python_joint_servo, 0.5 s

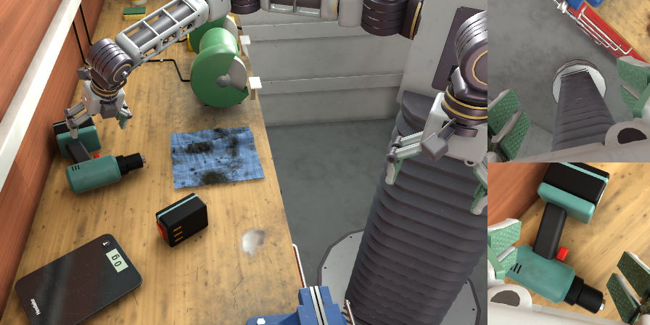R joints 76 88 -84 77 -114 77 -70, 474 -821 134, 2 -43 -90, -89 41 -21, 112. L joints 107 19 -88 92 -74 97 -105, 507 -40 329, 0 0 -100, 0 -100 0, 112. Torso joints 429. Camera 1053 -66 807, -64 -36 -67, -49 87 0
right.servo_j([1.330, 1.540, -1.460, 1.342, -1.998, 1.348, -1.216])
right.gripper.move(0.112)
left.servo_j([1.866, 0.323, -1.528, 1.607, -1.286, 1.693, -1.834])
left.gripper.move(0.112)
torso.move(0.429)

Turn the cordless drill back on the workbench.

finish()
